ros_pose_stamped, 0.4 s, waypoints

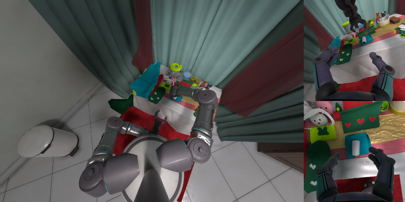R 432 -324 116, 36 -40 -84, -73 -68 1, 51, tips 0 -31 96, 8 31 97, -8 31 97. L 263 -146 166, 76 -62 -19, -62 -62 -47, 57, tips 0 34 96, 8 -34 96, -8 -34 97. Camera 43 -16 822, 46 -12 -88, -25 -97 0
right_pose: {position: {x: 0.4321, y: -0.3237, z: 0.1161}, orientation: {x: 0.881, y: -0.382, z: 0.256, w: 0.114}}
right_gripper: {position: 0.0510}
right_thumb: {thumb_x: 0.0000, thumb_y: -0.0313, thumb_z: 0.0961}
right_index: {index_x: 0.0076, index_y: 0.0309, index_z: 0.0966}
right_middle: {middle_x: -0.0076, middle_y: 0.0311, middle_z: 0.0969}
left_pose: {position: {x: 0.2626, y: -0.1456, z: 0.1662}, orientation: {x: 0.639, y: -0.429, z: 0.635, w: 0.058}}
left_gripper: {position: 0.0567}
left_thumb: {thumb_x: 0.0000, thumb_y: 0.0342, thumb_z: 0.0956}
left_index: {index_x: 0.0076, index_y: -0.0339, index_z: 0.0963}
left_middle: {middle_x: -0.0076, middle_y: -0.0336, middle_z: 0.0965}

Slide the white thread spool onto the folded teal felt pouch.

right_pose: {position: {x: 0.4450, y: -0.3418, z: 0.0376}, orientation: {x: 0.876, y: -0.381, z: 0.271, w: 0.117}}
right_gripper: {position: 0.0435}
right_thumb: {thumb_x: 0.0000, thumb_y: -0.0286, thumb_z: 0.0961}
right_index: {index_x: 0.0076, index_y: 0.0246, index_z: 0.0966}
right_middle: {middle_x: -0.0076, middle_y: 0.0247, middle_z: 0.0969}
left_pose: {position: {x: 0.2627, y: -0.1457, z: 0.1660}, orientation: {x: 0.639, y: -0.429, z: 0.635, w: 0.058}}
left_gripper: {position: 0.0563}
left_thumb: {thumb_x: 0.0000, thumb_y: 0.0341, thumb_z: 0.0956}
left_index: {index_x: 0.0076, index_y: -0.0344, index_z: 0.0962}
left_middle: {middle_x: -0.0076, middle_y: -0.0334, middle_z: 0.0965}
